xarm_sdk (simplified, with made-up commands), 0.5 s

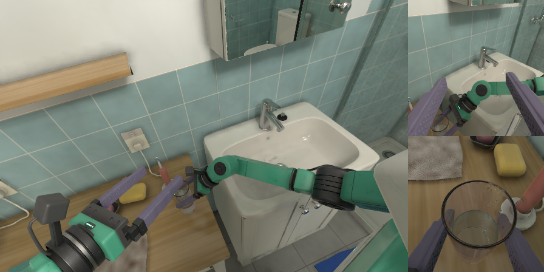R 550 87 102, 38 66 -65, 87 -50 0, 61. L 396 131 457, 47 -84 -26, -84 -52 18, 80. Camera 156 136 758, 64 -31 -70, -54 -83 -13
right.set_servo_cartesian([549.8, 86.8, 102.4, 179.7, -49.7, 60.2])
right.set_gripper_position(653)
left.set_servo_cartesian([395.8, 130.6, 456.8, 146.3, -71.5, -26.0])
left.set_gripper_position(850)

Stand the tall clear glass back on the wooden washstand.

right.set_servo_cartesian([548.6, 86.5, 94.6, 179.7, -49.7, 60.2])
right.set_gripper_position(543)
left.set_servo_cartesian([394.9, 130.3, 457.2, 146.5, -71.5, -26.2])
